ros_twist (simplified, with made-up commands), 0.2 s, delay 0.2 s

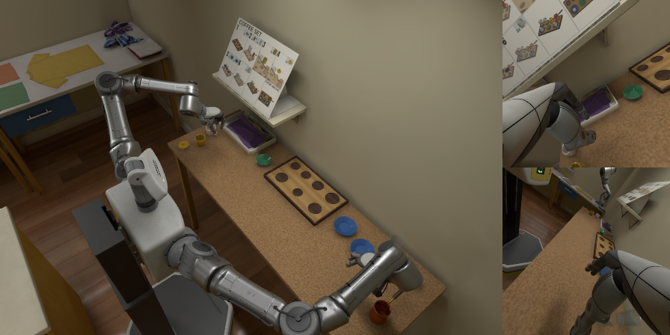R 530 -575 178, 0 0 -100, 18 98 0, 104, tips 9 -10 133, 26 112 135, 7 113 136, -11 43 71. L 552 342 215, 8 1 -100, -99 -9 -8, 13, tips 15 -30 134, 16 -72 136, 7 -47 80, -11 -44 72. Base. Camera -102 -798 1360, 40 54 -74, 79 -61 -1

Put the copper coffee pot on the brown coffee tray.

right_twist: {linear: {x: 0.000, y: 0.000, z: 0.000}, angular: {x: 0.00, y: 0.00, z: 0.00}}
right_gripper: {position: 0.104}
right_thumb: {thumb_x: 0.000, thumb_y: 0.000, thumb_z: 0.000}
right_index: {index_x: 0.000, index_y: 0.000, index_z: 0.000}
right_middle: {middle_x: 0.000, middle_y: 0.000, middle_z: 0.000}
right_ring: {ring_x: 0.000, ring_y: 0.000, ring_z: 0.000}
left_twist: {linear: {x: 0.000, y: 0.000, z: 0.000}, angular: {x: 0.00, y: 0.00, z: 0.00}}
left_gripper: {position: 0.013}
left_thumb: {thumb_x: 0.000, thumb_y: 0.000, thumb_z: 0.000}
left_index: {index_x: 0.000, index_y: 0.000, index_z: 0.000}
left_middle: {middle_x: 0.000, middle_y: 0.000, middle_z: 0.000}
left_ring: {ring_x: 0.000, ring_y: 0.000, ring_z: 0.000}
cmd_vel: {linear: {x: 0.023, y: -0.180}, angular: {z: 0.00}}
